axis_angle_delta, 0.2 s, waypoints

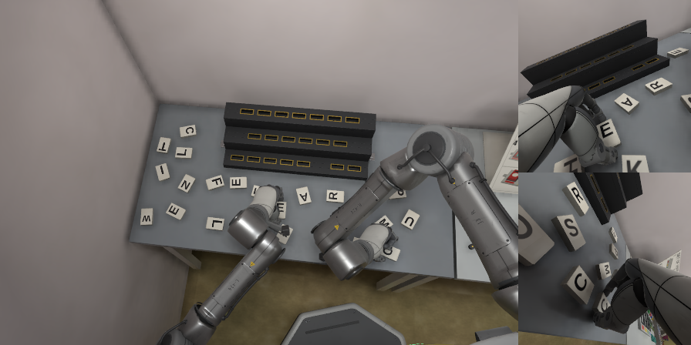R 363 -130 865, -31 -44 -84, 81 -58 0, 18, tips 15 27 134, 16 75 136, 7 47 80, -10 44 71. L 537 129 869, -7 -25 -97, -96 29 0, 34, tips 13 -15 134, 16 -82 136, 7 -49 68, -11 -47 60. Base. Camera 198 185 2088, 35 -1 -94, -19 -98 -6

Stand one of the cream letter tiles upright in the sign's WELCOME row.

right position: -0.1 0.1 0.0; rotation: 0.66 0.74 -0.10 0.3; gripper: 0.1; thumb: 0.1 1.5 -0.4; index: 0.2 -1.6 -0.4; middle: 0.0 0.0 -0.3; ring: 0.0 0.0 -0.3
left position: 0.3 0.6 1.7; rotation: 0.83 -0.09 0.55 1.8; gripper: 4.0; thumb: -0.1 0.4 0.0; index: 0.0 -0.6 0.0; middle: 0.0 0.1 0.6; ring: 0.0 0.3 0.7
base: 0.0 0.0 0.0
